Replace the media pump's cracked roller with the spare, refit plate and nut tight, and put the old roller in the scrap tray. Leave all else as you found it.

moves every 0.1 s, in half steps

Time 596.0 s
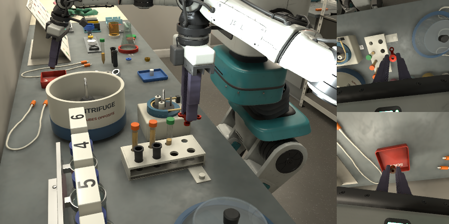C529 R387624564470596502496500400017e478560590 L515597418500600500530500404021e574555380

R498508500
R496520499
R496536499
R496546499
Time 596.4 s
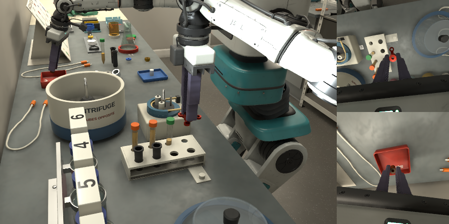C529 R387629564471596501496500400017e477562588 L515597418500600500530500404021e574555380

R496546501
R498540500
R500526500
R500516500
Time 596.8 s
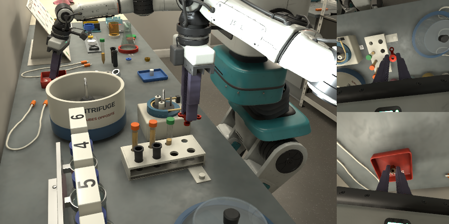C529 R386637564471596501496500400017e477566587 L515597418500600500530500404021e574555380

R500508500
hold
hold
R500500500500500500514
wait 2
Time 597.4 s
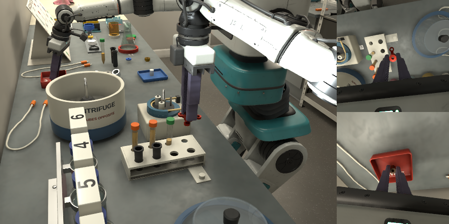C529 R386637564471596501496500400023e477566587 L515597418500600500530500404021e574555380

hold
hold
hold
R500496500
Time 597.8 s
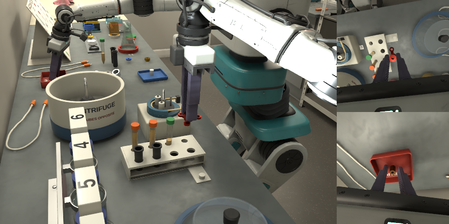C529 R386637564471596501496500400031e477566587 L515597418500600500530500404021e574555380

R500486500
R500472500
R500456500
R504442501
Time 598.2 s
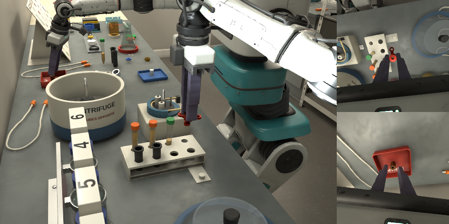C529 R386630564470596501496500400031e477564588 L515597418500600500530500404021e574555380

R517428502500498498500
R532418507499496496503
R558426511499494494500
R582444516500492492500e532466587
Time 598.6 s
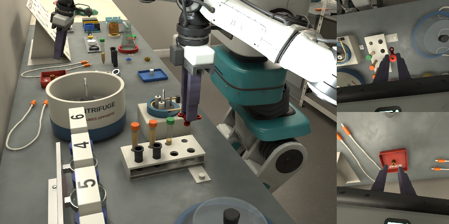C529 R396614566473596500499500400033e480556598 L515597418500600501530500404021e574555380

R597466521500490492500
R603482521500490490500
R605494521501490487500
R607500520501490487504
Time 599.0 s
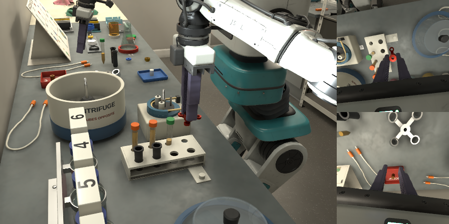C529 R418610570479598499507501400038e489552617 L515597418500600501530500404021e574555380

R607502520499488488500
R607502520499488488500
R607502520501490487500
R607502520501490487503
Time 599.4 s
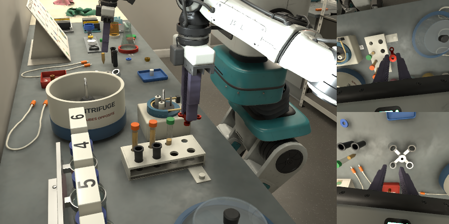C529 R442610575486599498515500401041e500554630 L515597418500600500530500404021e574555380

R607502520501488487500e549502544
R608504522502490489500e550502540
R606508523502490489500e552508537
R605514521501490487500e553508535
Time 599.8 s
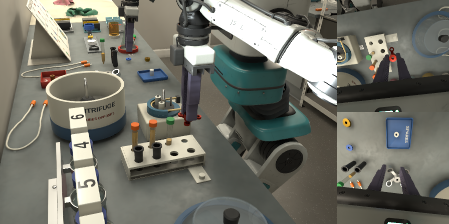C529 R465611580493600499523500403041e512555640 L515597418500600500530500404021e574554380

R601528520503490487500
R592546518502490489503
R571564514502492491500
R547572510
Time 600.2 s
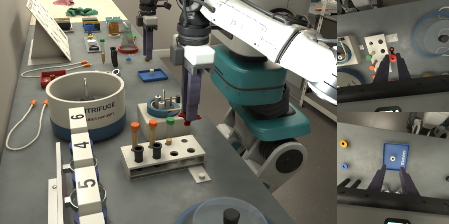C529 R482622583499600500529501404041e523558646 L515597418500600500530500404021e574555380

R524560505499498496500
R509538502500498498500
R502518500
R500506498
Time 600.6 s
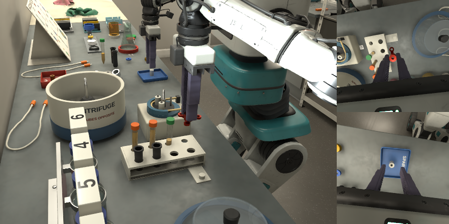C529 R485629583500600500530500405044e525560647 L515597418500600500530500404021e574555380

hold
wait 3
R501508504500500500493
R504518507500500500487
R504530507
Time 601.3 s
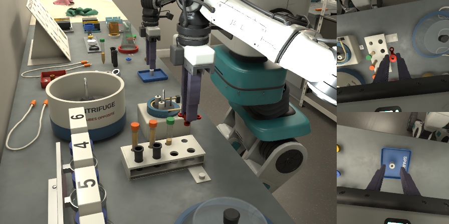C529 R485631584500600500530500405044e525560647 L515597418500600500530500404021e574555380

R503536505
R503530503
R500520502
R500510500
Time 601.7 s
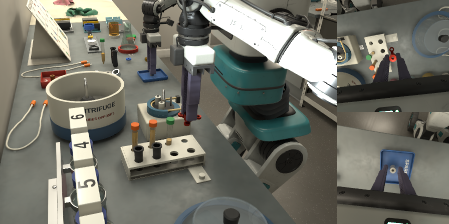C529 R485638585500600500530500405031e526561647 L515597418500600500530500404021e574555380

hold
R500500500
R500500500500500500478
hold
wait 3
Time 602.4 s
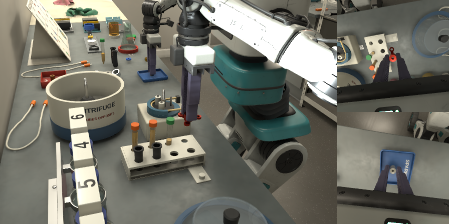C529 R485638585500600500530500405017e526561647 L515597418500600500530500404021e574555380

hold
hold
hold
R500486500
R500470500
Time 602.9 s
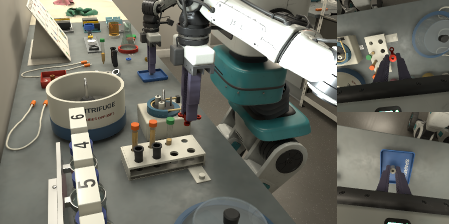C529 R485636585500600500530500405016e526561647 L515597418500600500530500404021e574555380

R500456500
R500442500
R501424496
R503410487
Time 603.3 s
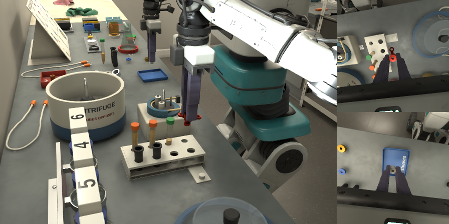C529 R485621584500600500530500405016e526560648 L515597418500600500530500404021e574555380

R508406472
R510410453e449470477
R513426431e432460462
R515444414
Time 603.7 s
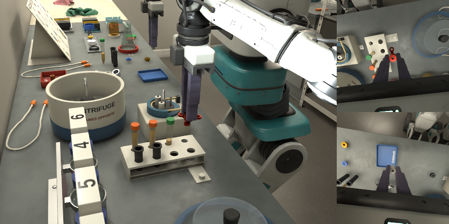C529 R488603572500600500530501405016e516553642 L515597418500600500530500404021e574555380

R519468403
R519484397
R521494395
R521498395e430466411
